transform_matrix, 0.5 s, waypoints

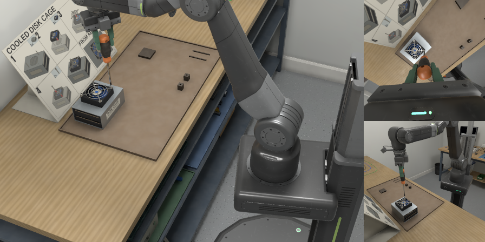R 611 -206 278, 0 0 -100, -83 -56 0, 33. Base. Camera 131 1134 1317, 13 -70 -70, -99 -15 -3
matrix: 0.556 -0.831 0.001 0.611 -0.831 -0.556 0.000 -0.206 0.001 0.000 -1.000 0.278; gripper: 0.033
base: 0.000 0.000 0.000

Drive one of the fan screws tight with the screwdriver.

matrix: 0.977 0.213 0.000 0.612 0.213 -0.977 -0.001 -0.207 -0.001 0.001 -1.000 0.278; gripper: 0.000
